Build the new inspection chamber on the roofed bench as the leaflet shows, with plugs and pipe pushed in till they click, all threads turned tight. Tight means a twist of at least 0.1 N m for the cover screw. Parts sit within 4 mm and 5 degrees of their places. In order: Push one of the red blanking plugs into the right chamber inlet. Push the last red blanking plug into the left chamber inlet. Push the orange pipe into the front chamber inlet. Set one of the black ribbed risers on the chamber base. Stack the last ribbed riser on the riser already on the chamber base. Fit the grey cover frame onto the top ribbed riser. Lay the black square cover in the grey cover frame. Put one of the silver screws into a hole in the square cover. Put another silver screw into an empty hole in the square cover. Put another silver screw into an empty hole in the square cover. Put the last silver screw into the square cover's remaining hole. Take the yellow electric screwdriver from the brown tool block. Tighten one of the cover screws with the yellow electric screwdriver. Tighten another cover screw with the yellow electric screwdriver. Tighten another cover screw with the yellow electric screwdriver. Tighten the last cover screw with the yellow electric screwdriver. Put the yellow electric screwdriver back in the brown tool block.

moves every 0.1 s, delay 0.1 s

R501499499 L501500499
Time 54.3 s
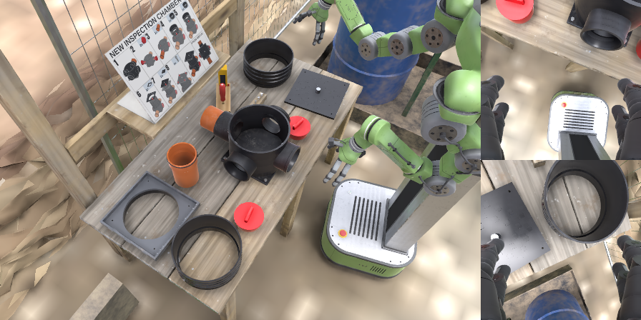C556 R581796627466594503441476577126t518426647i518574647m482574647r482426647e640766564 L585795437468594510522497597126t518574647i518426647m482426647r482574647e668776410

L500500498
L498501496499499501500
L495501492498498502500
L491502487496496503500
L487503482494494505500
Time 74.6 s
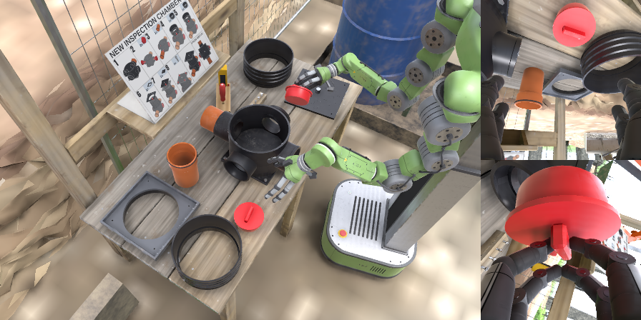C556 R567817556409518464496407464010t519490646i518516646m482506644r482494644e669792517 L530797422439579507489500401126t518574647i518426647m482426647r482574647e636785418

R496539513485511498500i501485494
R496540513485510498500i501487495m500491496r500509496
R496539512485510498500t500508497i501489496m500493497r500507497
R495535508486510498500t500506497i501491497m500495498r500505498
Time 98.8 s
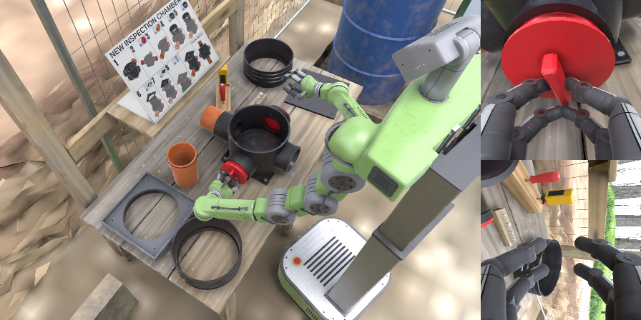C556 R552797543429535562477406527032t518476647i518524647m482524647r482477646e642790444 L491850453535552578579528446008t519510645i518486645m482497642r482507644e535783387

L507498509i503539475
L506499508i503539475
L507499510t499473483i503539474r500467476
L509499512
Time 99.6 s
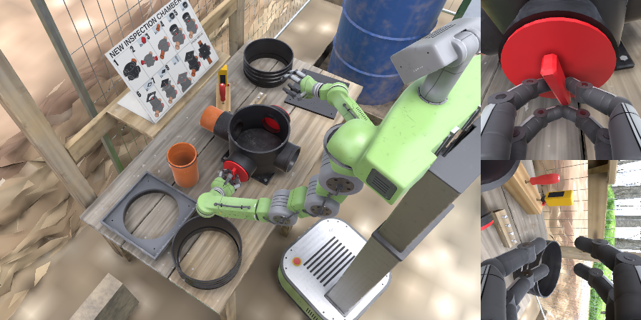C556 R551797543429535562477406526032t518476647i518524647m482524647r482477646e642790445 L492850456534552578579528446008t519510644i518486645m482497642r482507643e538784388

Lt499470480i500544469m500534473r500463471
hold
L508498511
L506498508
L504498504
L502498501
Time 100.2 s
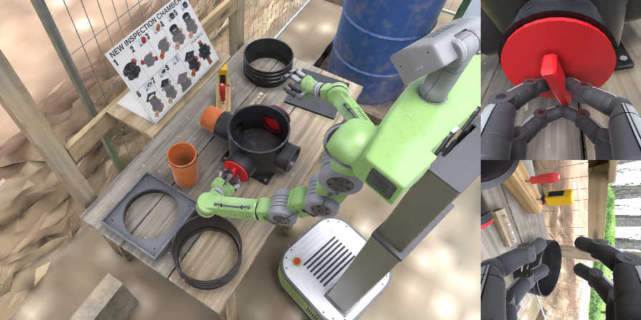C556 R552797543430535562477406526032t518476647i518524647m482524647r482477646e642790445 L492850456535552578579528446008t519510644i518486645m482497642r482506643e538784388

L501498500
L501498500
hold
hold
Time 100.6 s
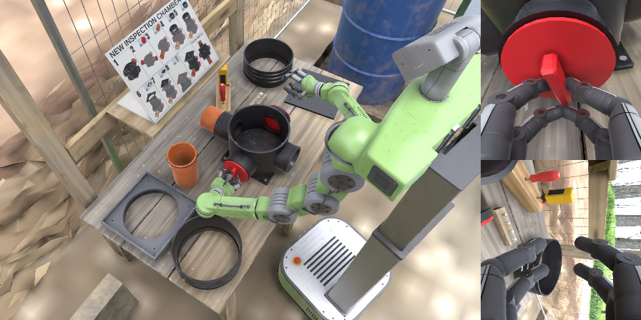C556 R552797544430535562477406527032t518476647i518524647m482524647r482477646e643790445 L492850455535552578579528446008t519510644i518486645m482497642r482506643e537784388

L501498500
L501498500500500500500t500476487i500535479m500527482r500470480
Lt500492496i500514495m500510495r500489495
Lt500501500i500500501m500499500r500501500
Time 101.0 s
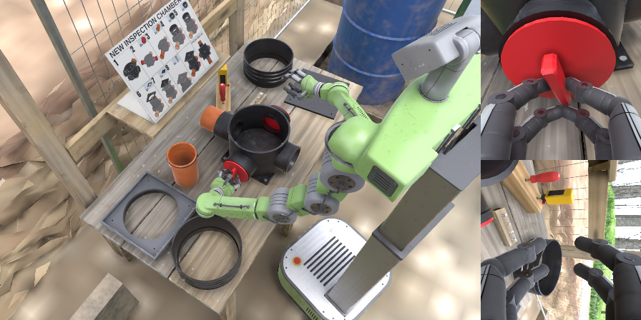C556 R552797543429535562477406527032t518476647i518524647m482524647r482477646e642790445 L492850455535552578579528446008t519510645i518486645m482497642r482506644e537784388

Lt500501500i500499500r500501500
Lt500501500i500498500m500499500r500502500
Lt500501499i500498499m500498500r500502499
Lt499505500i500495500m500492501r500508500
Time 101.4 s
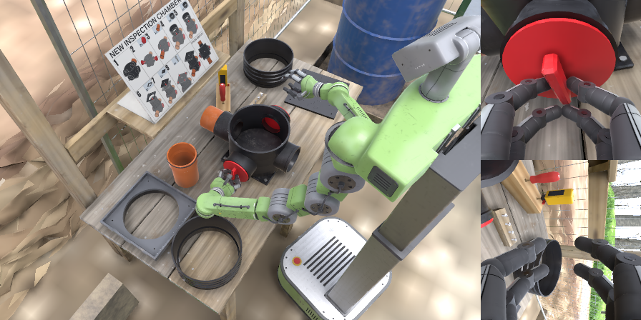C556 R552797543429535562477406527032t518476647i518524647m482524647r482477646e642790444 L492850455535552578579528446014t519513645i518484646m482495643r482509644e537784388

Lt499510500i500490500m500486502r500514501
Lt499508501i500492501m500486503r500514502
Lt500505501i500496501m500489503r500508502
L500499499t500502501
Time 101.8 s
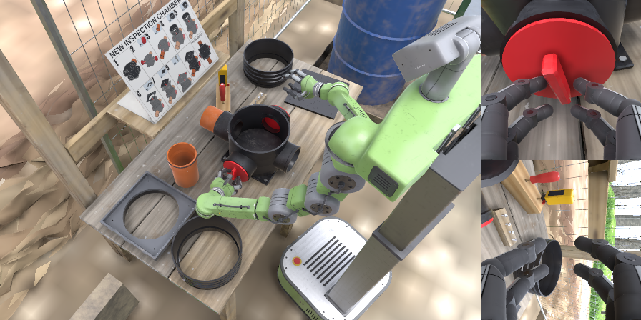C556 R552797543429535562477406527032t518476647i518524647m482524647r482477646e642790444 L492850455535552578579528446030t518522645i518476646m482481645r482522645e537784388

L499496495m500496501r500501501
L497493490
L495490486
L494489484
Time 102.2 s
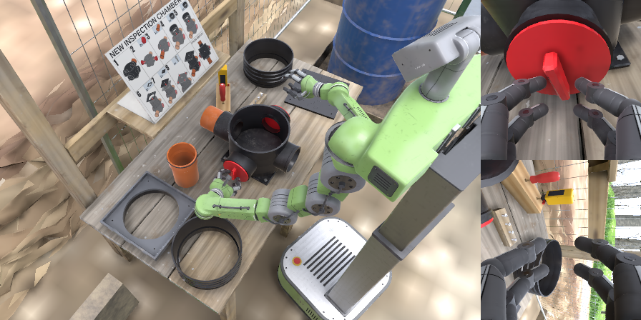C556 R552797543429535562477406527032t518476647i518524647m482524647r482477646e642790444 L491848452535552578579528446032t518523646i518475647m482477646r482524647e537783387

L495491486
L496493490
L498496495
L500498498t500501500
